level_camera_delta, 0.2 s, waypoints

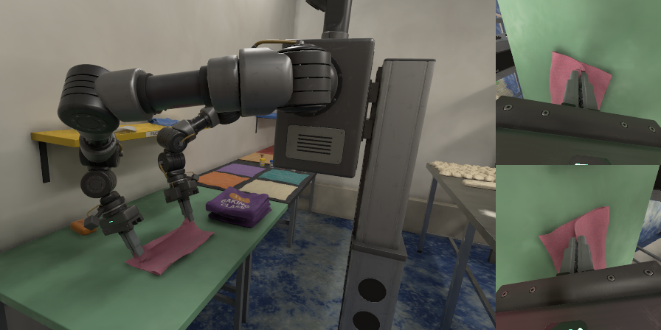R -178 418 922, 36 89 -28, 85 -44 -29, 2. L -272 420 696, 46 89 -5, -81 44 40, 3. Base. Camera 467, 1 23 97, 100 -6 0

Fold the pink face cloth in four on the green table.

R491515504499499498498 L492515503498501498501 B500500500
